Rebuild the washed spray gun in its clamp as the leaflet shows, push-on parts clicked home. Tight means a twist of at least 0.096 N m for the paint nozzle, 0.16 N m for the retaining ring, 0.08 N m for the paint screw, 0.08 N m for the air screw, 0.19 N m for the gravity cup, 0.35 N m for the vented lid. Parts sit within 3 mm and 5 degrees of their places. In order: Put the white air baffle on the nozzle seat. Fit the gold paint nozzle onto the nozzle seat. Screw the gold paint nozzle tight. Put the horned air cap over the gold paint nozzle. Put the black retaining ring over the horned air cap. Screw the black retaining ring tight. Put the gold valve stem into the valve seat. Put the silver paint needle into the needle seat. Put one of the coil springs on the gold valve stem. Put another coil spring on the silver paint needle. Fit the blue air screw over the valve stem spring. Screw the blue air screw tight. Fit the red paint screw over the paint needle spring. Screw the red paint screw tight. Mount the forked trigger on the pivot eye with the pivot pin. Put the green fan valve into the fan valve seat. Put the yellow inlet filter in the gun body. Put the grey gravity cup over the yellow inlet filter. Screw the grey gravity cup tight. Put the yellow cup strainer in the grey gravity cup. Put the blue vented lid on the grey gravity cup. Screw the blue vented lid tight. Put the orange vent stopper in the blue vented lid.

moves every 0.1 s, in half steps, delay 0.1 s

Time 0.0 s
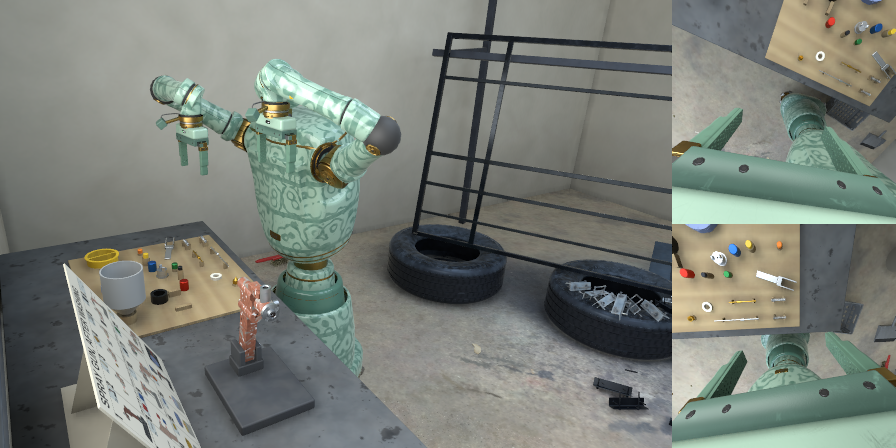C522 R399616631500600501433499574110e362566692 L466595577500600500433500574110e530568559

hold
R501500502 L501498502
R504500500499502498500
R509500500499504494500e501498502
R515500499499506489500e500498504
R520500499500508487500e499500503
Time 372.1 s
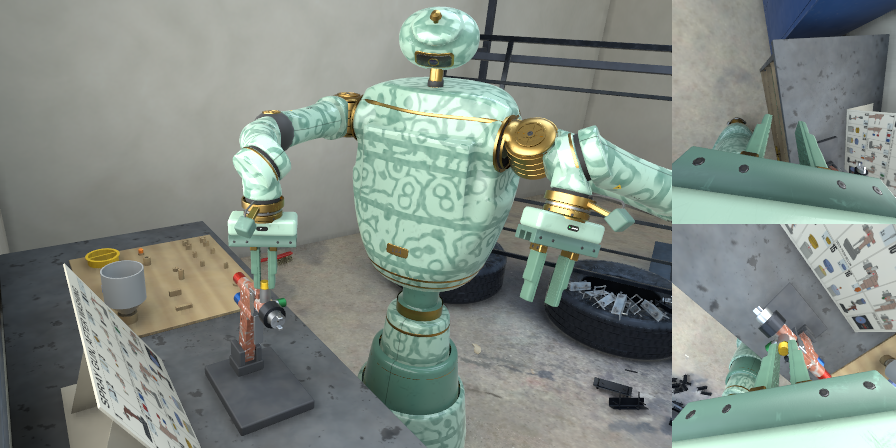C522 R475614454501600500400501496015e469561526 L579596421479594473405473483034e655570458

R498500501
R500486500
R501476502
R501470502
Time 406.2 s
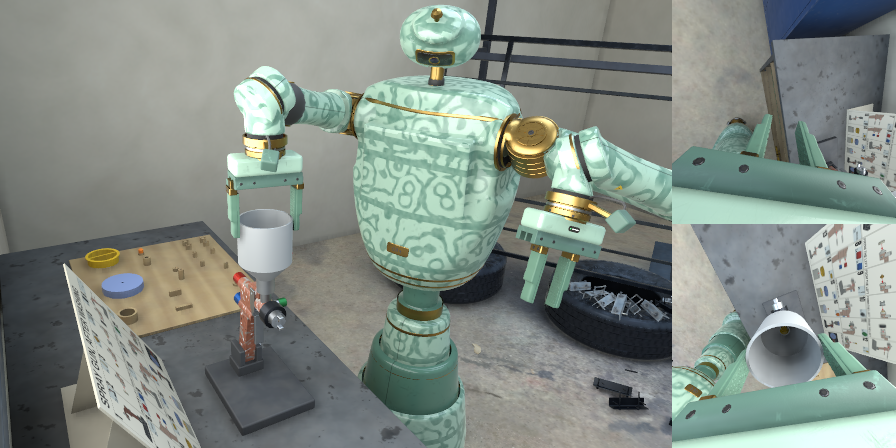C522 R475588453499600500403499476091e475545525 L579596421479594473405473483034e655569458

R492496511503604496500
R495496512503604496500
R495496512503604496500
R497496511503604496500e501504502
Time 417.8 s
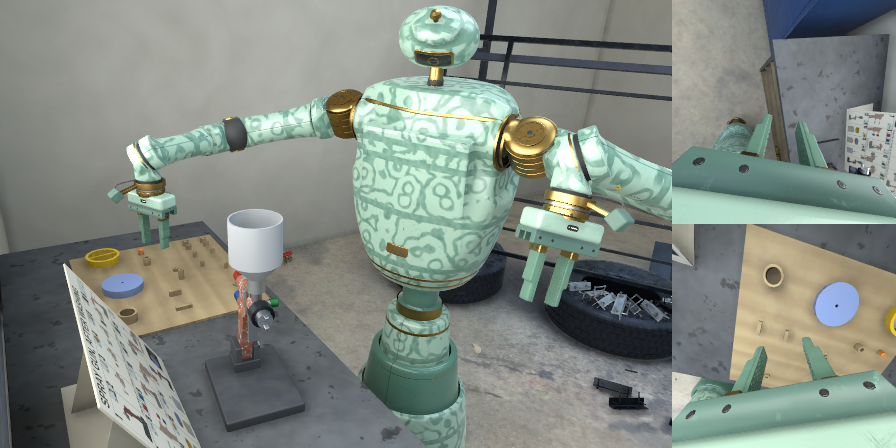C522 R395640544500600500410500544050e435581604 L579596421479594473405473483034e655570458

R444564561501474502500
R445562559498474501500
R449558557498474501500
R457552550499474503500
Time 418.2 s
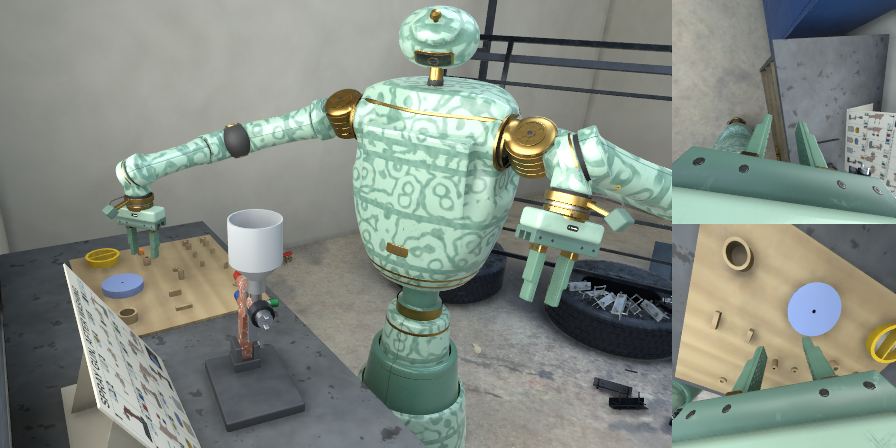C522 R383654557501600500403501526050e436586604 L579596421479594473405473483034e655570458

R466540538499474503500
R476528527501476502500
R489514513501486502500
hold
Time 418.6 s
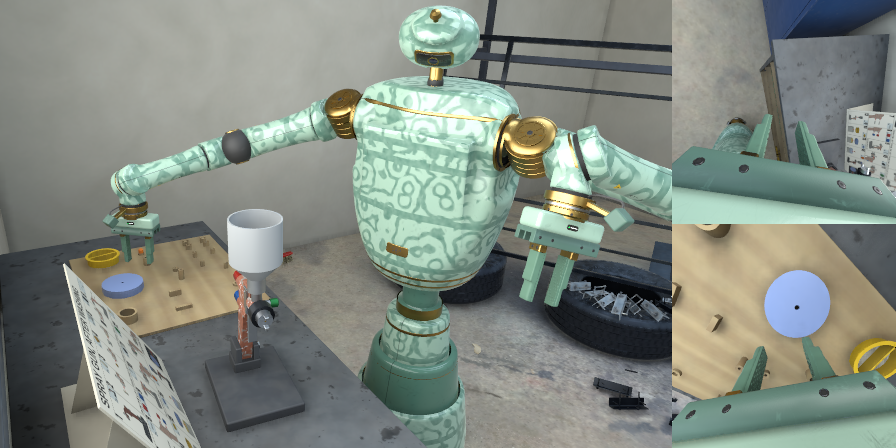C522 R377661564500600500400500510050e437589601 L579596421479594473405474483034e655570458

R499498498
hold
hold
hold
hold
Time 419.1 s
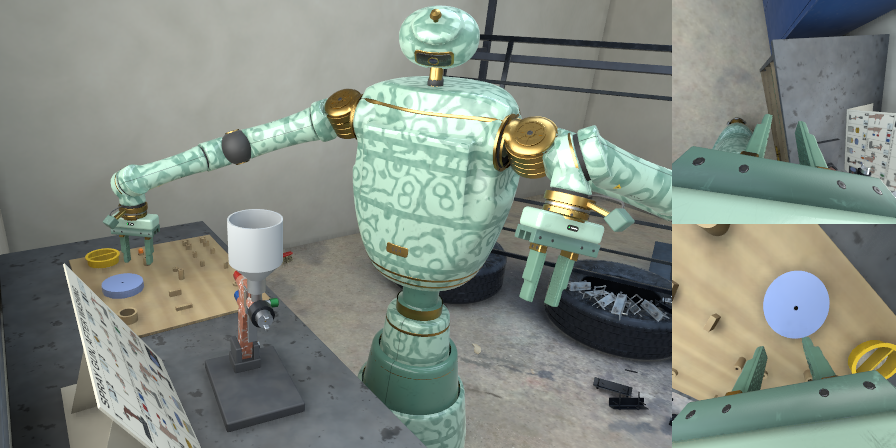C522 R377661563500600500400500510050e437589601 L579596421479594473405474483034e655570458

B500497500
B501490500
B501479501
B501469501
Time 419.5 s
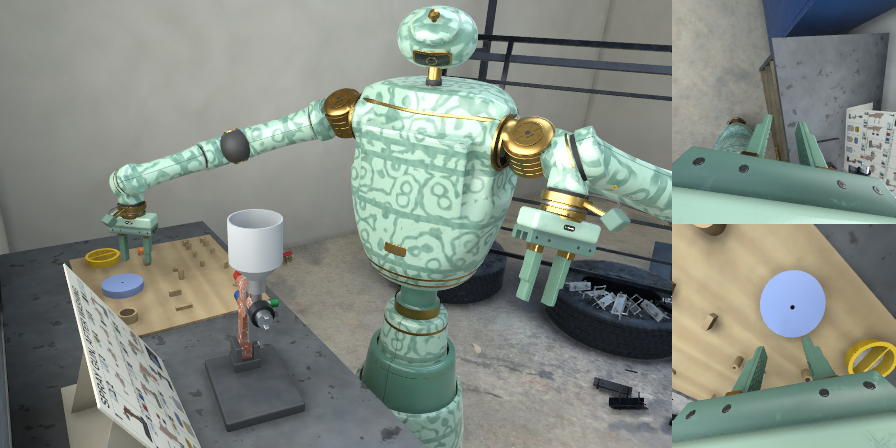C522 R374660565500600500400500510050e433589604 L576597423478594473405473483034e651570461

B502461501
B503455501
B503451501
B503450501
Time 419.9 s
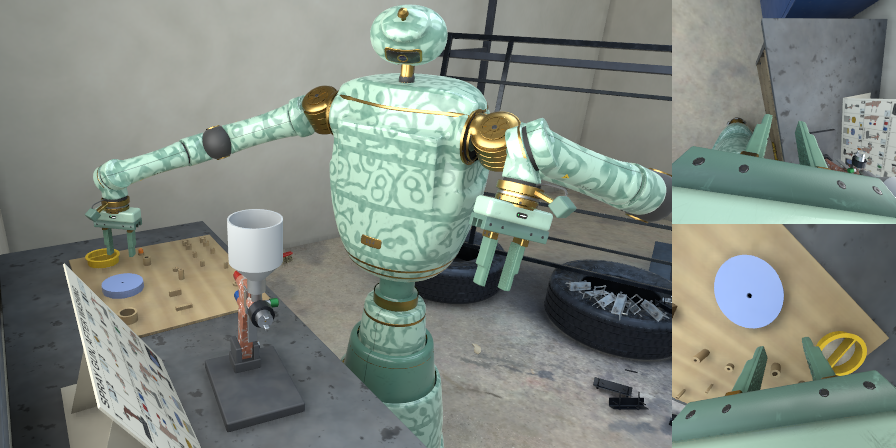C522 R358661576500600500400500509050e417589614 L560596435479594473405473483034e636570472

B502452502
B502456501
B502464501
B502472501
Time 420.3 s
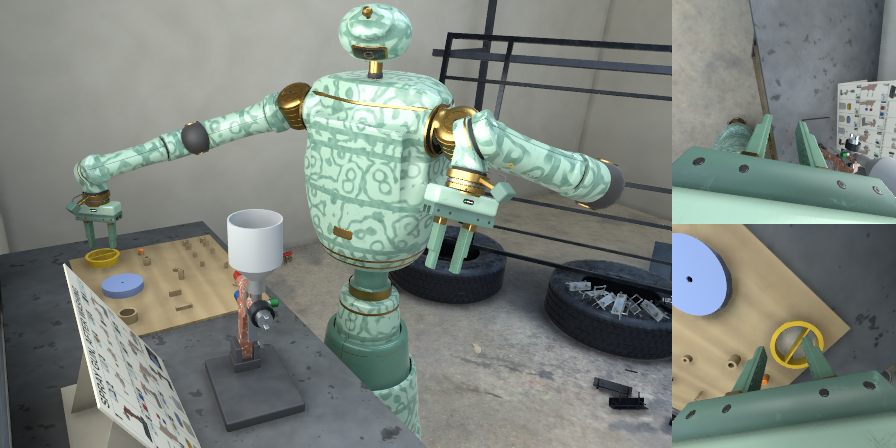C522 R342661587500600500400500509050e401589625 L545596446479594473405474483034e620570484

R504498498 B501482500
hold
hold
hold
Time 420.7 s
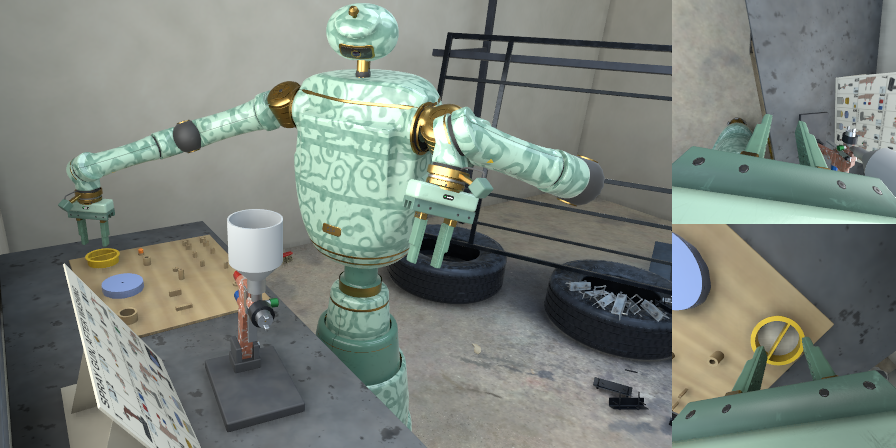C522 R338661589500600500400500509050e398589627 L541596449479594473405474482034e617570486

hold
hold
hold
hold
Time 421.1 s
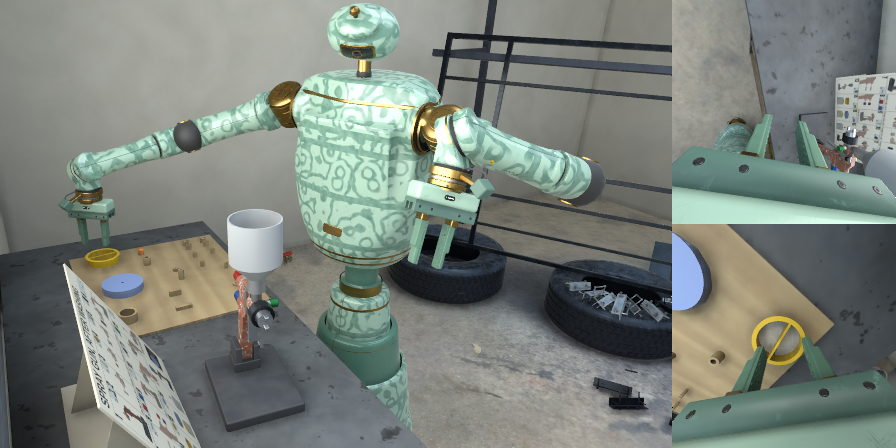C522 R338661589500600500400500509050e398589627 L541596449479594473405474482034e617570486

hold
hold
hold
R508502507500502500500
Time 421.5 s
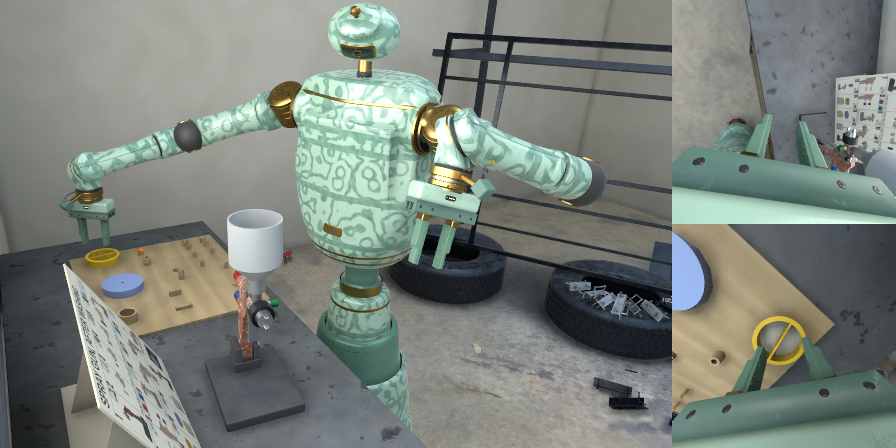C522 R338661589500600500400500509050e398589627 L541596448479594473405474482034e617570486

R515502510
R511500508500502500500
hold
hold
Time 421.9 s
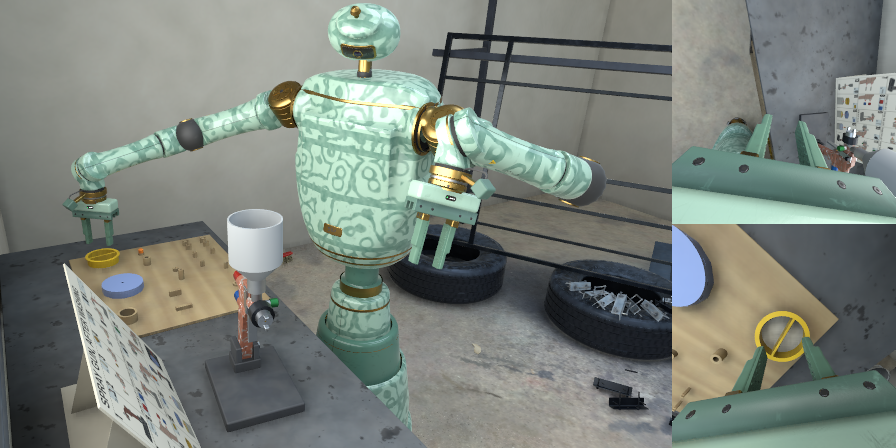C522 R340661591500600500401500511050e398588631 L541596449479594473405473482034e617570486

R500500500
R501500502500502500472
R501500502500514500500
R501502502500526500500
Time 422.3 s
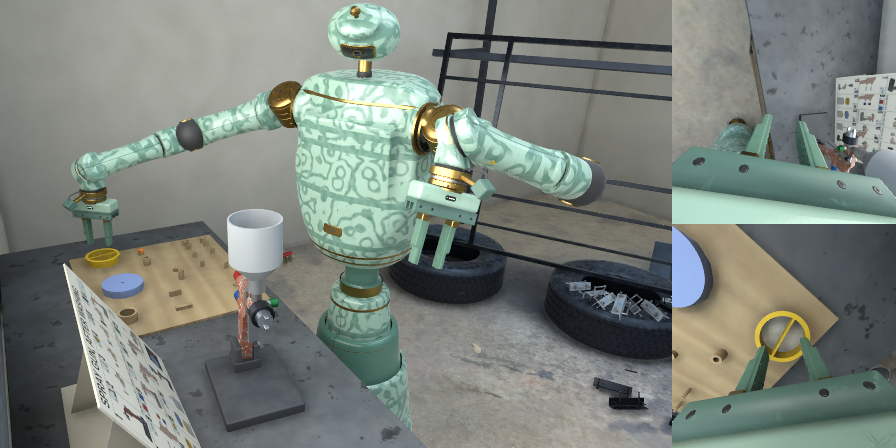C522 R340661591500600500401500515022e398588631 L541596448479594473405474482034e617570486

R503502501500530500500
R503502501500532500500
R501502502500532500500
R501502502499532498500
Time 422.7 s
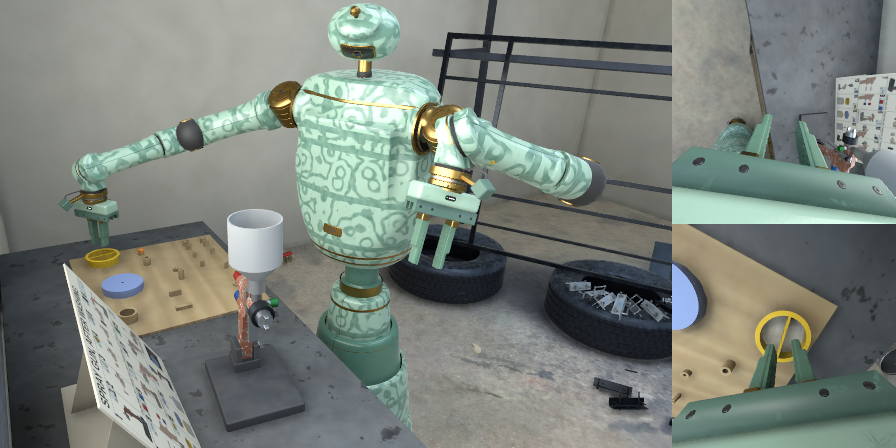C522 R341662591500600501407500538022e398589631 L541596448479594473405474482034e617570486

R502502499499532498500
R502502499500532500500
R501502502502532499500
R502502504502532499500
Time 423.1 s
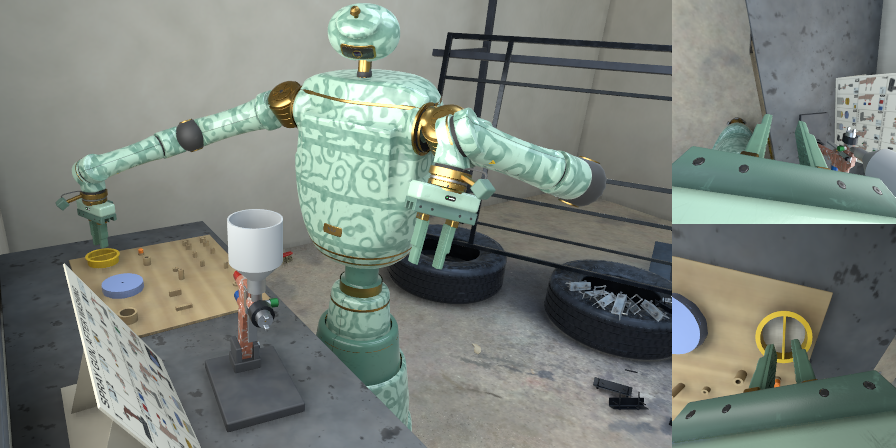C522 R341663591501600501420500560022e398589630 L541596448479594473405474482034e617570486

R501502502500532500500
R501506502500530500500
R501520502500518500500
R500536500
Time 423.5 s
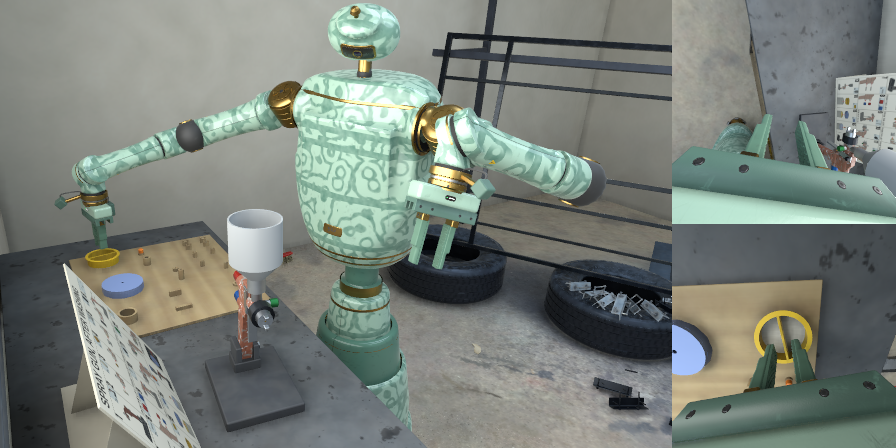C522 R341665591501600501433500575022e398590629 L541596448479594473405474482034e617570486

R500536500
R502528499
R501520502
R500514500
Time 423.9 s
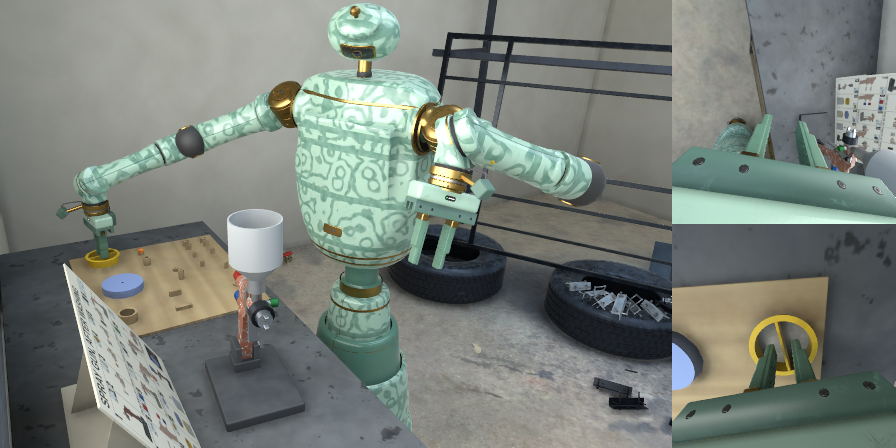C522 R341672591501600501434500575022e399593626 L541596448479594473405474482034e617570486

R500506500
R500502500
R501500502500500500478
hold
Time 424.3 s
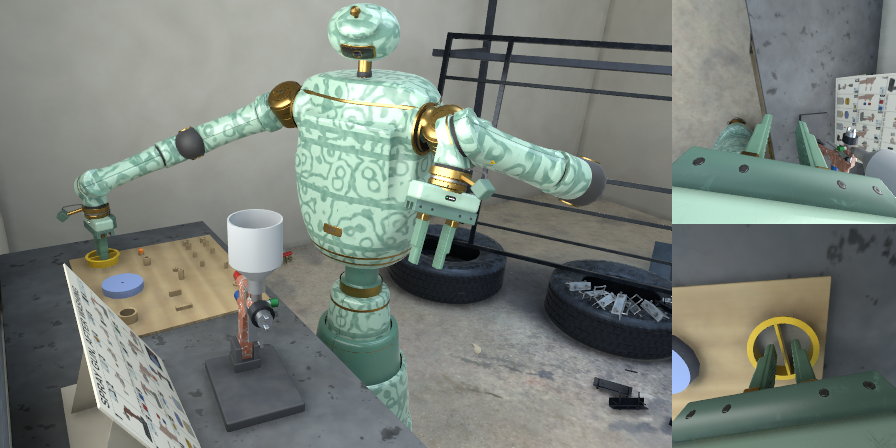C522 R341673591501600501433500575007e399593625 L541596448479594473405474482034e617570486

hold
hold
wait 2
R500492500
R500482500
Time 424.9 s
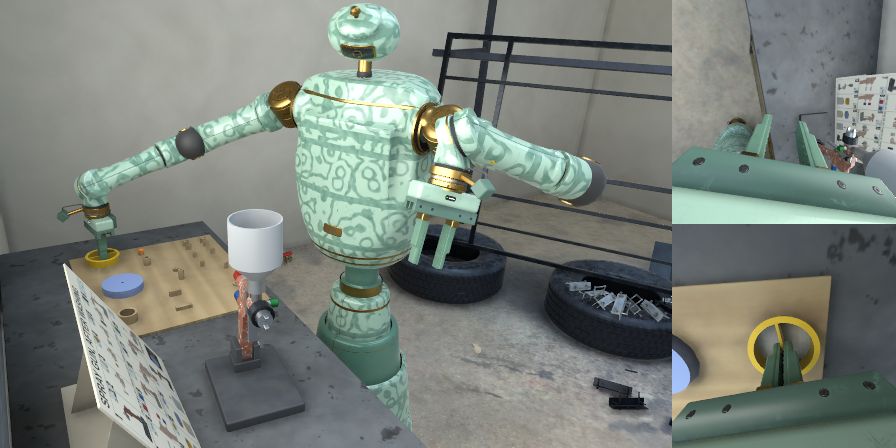C522 R341672591501600501433500575003e399593626 L541596448479594473405474482034e617570486

R500470500
R504458498
R512440476498506496500
R523426454496510493500
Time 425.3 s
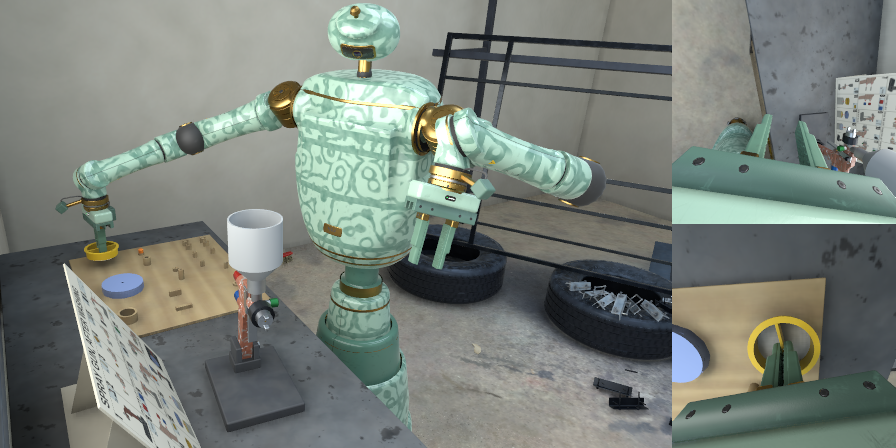C522 R342663589501600500435501576003e398589630 L541596449479594473405474482034e617570486

R533430435496512493500
R543442423499512494500
R553452420500512496500
R559458423501512497500e494488480
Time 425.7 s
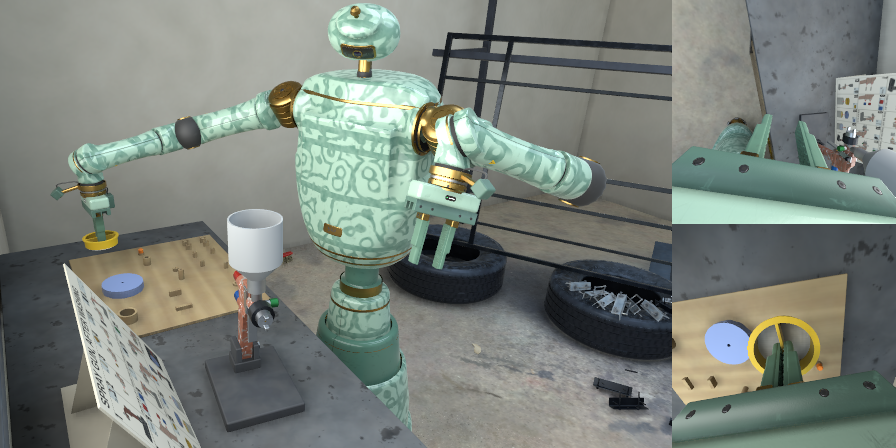C522 R351650573505600499442504581003e397586627 L541596448479594473405474482034e617570486

R564458429502510499500e494484485
R567458435502510504500
R554464449503512505500
R537470462502512504500
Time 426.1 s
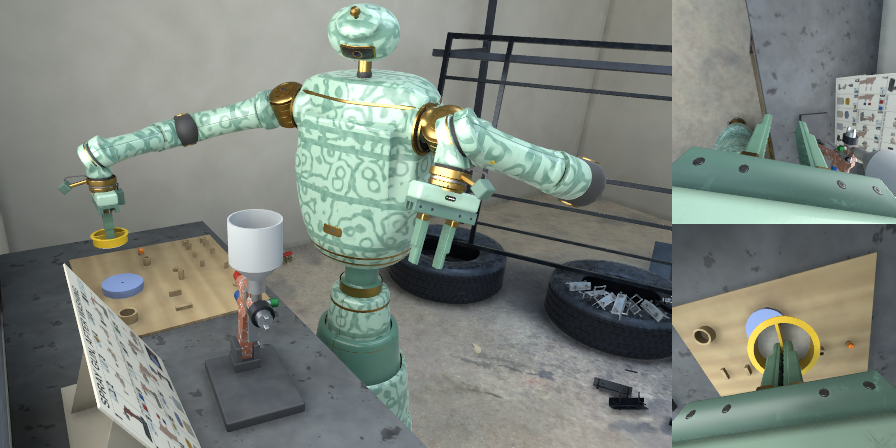C522 R364641560502600501449500586003e396583624 L541596448479594473405474482034e617570486

R518484479
R505494493
hold
R501498502
hold
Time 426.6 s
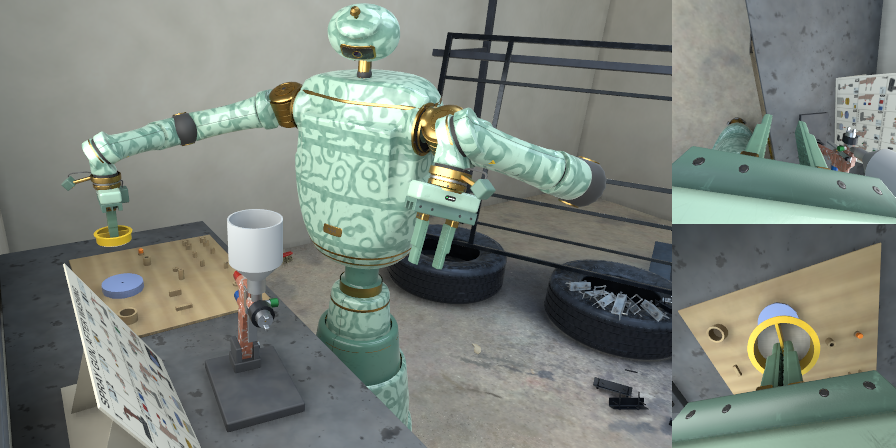C522 R366639557501600501452500588003e395582623 L541596448479594473405474482034e617570486

hold
R500488500e501488502 L501488502e504482503
R500470500498500501500e503470501 L501470502e505462504
R501456502e505456502 L503454501e502450504
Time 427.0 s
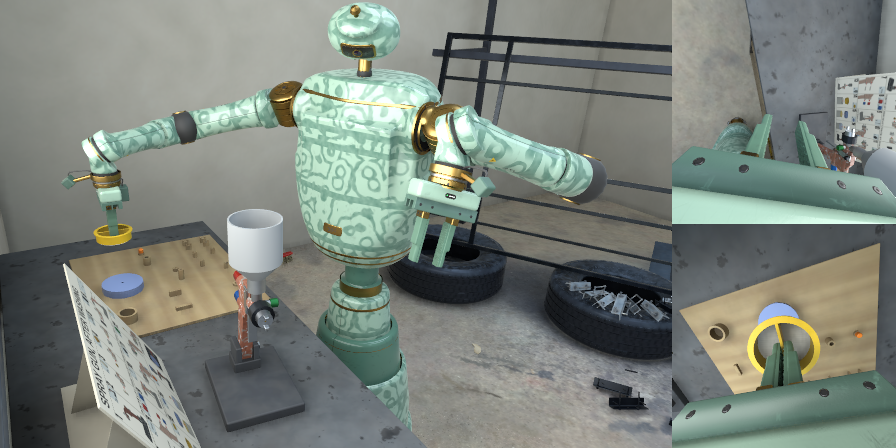C522 R366636557501600500452500588003e396579623 L541593448479594473405474482034e617566486

R501450502e504452500 L501450502e501448502
R501450502e504454498 L500450500e498454501
R500456500e504456495 L499456498e501456502
R500470500e506460494 L500470500e503456505
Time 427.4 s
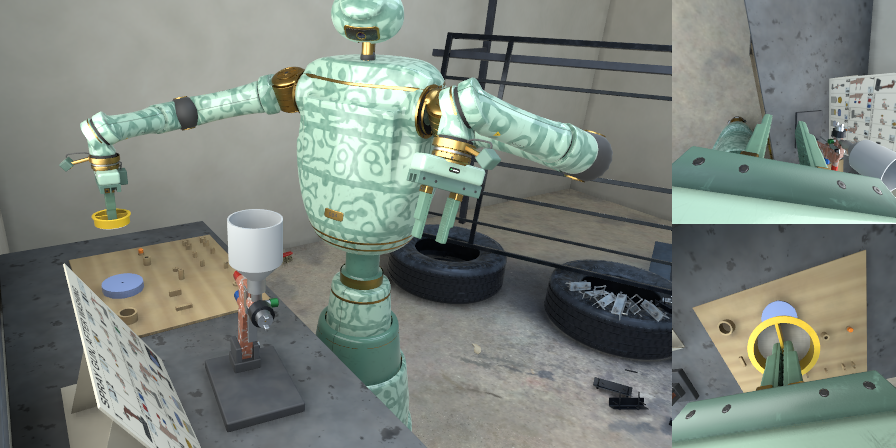C522 R366625557501600500452500588003e397569623 L541582448479594473405473482034e617555487

R502488499 L501486502e505472504
hold
R500500500
L499498498
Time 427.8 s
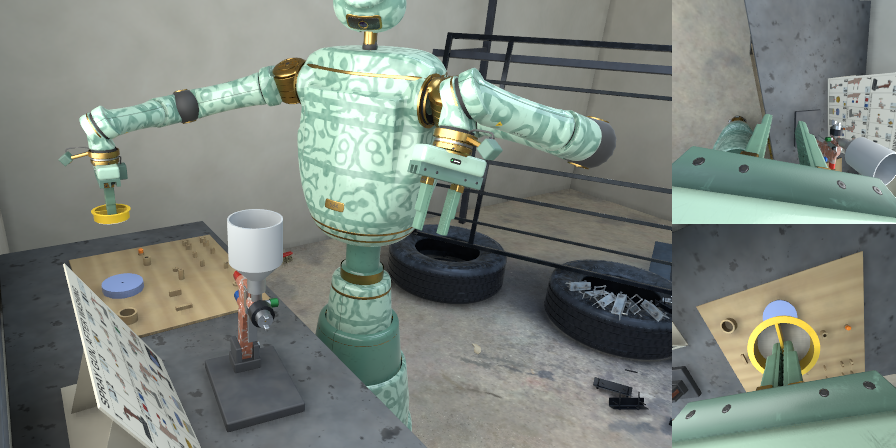C522 R366624557501600500452500588003e397567622 L541581449479594473405474482034e617552487

L500498500
hold
B499503508
B498510523
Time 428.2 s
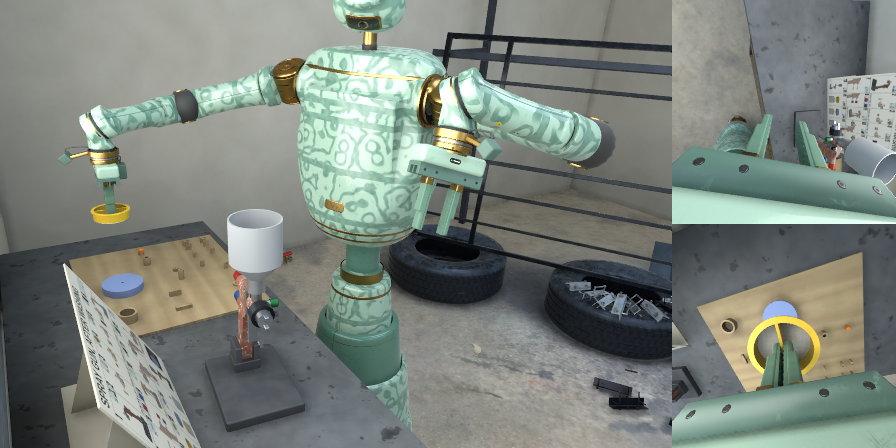C522 R367624555501600500451501587003e397566621 L543581449479594473405474481034e619552488

B498516540
R508494498503500501500 B497521553
B495525561
B495526564
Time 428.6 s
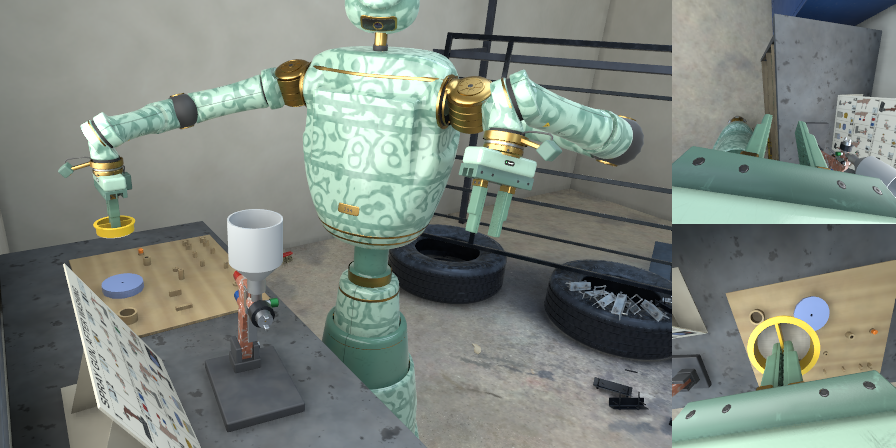C522 R383624527501600501438500579003e403566597 L573581448484594470409474467034e641552499

R501498502 B495525561
B496522553
B497517541
B498510524
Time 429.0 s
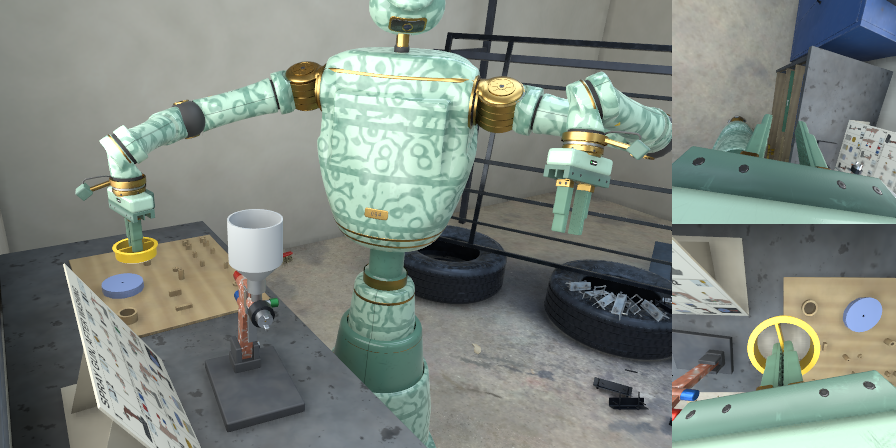C522 R404624501500600501426499568003e412566573 L604581454488594468416473453034e664552515

hold
hold
hold
hold
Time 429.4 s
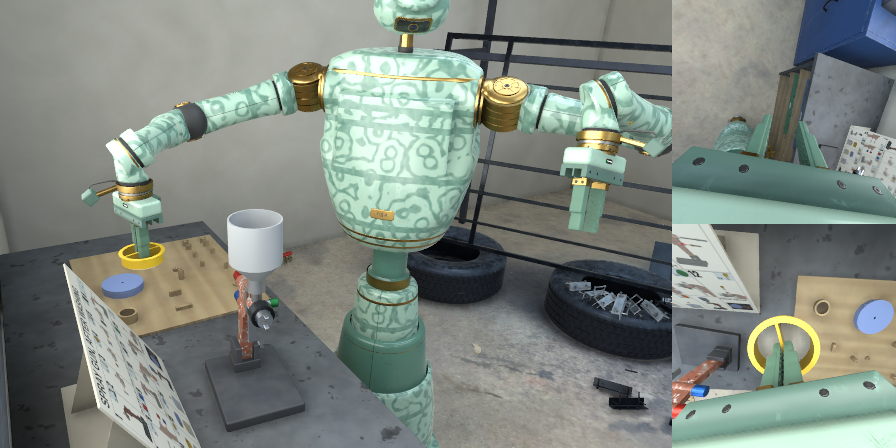C522 R405624499501600501425500567003e413566571 L606581455489594467416473452034e666552516

hold
hold
hold
hold
